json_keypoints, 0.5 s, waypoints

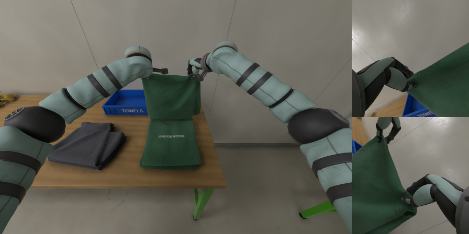R 739 -74 332, 51 8 -85, 71 52 48, 1, tips 18 31 105, 19 46 106, 6 42 105. L 736 128 333, 53 4 -85, -82 -23 -52, 2, tips 7 -30 104, 17 -43 105, 2 -47 106. Base. Head 0 28. Camera 186 0 526, 78 0 -63, 0 -100 0
{"right": {"points": [677.9, -83.3, 434.5, 732.0, -79.1, 327.0, 746.9, -68.2, 336.9], "thumb": [18.4, 31.0, 104.8], "index": [18.9, 46.4, 106.1], "middle": [6.4, 42.5, 104.7]}, "left": {"points": [672.6, 123.1, 435.0, 726.9, 125.6, 327.5, 745.2, 130.8, 339.1], "thumb": [6.5, -30.2, 104.2], "index": [17.2, -43.1, 105.3], "middle": [2.4, -47.2, 106.0]}, "base": [0.0, 0.0, 0.000], "head": [0.001, 0.488]}

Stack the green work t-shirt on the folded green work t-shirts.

{"right": {"points": [525.3, -82.7, 305.3, 584.3, -79.0, 200.4, 598.2, -68.7, 210.5], "thumb": [17.0, 61.8, 88.8], "index": [15.7, 26.0, 95.4], "middle": [3.8, 34.4, 100.1]}, "left": {"points": [519.9, 123.7, 302.6, 579.8, 126.2, 198.2, 595.8, 130.9, 209.4], "thumb": [16.6, -61.1, 88.8], "index": [15.6, -25.2, 95.2], "middle": [3.7, -35.9, 99.6]}, "base": [0.0, -0.1, 0.000]}
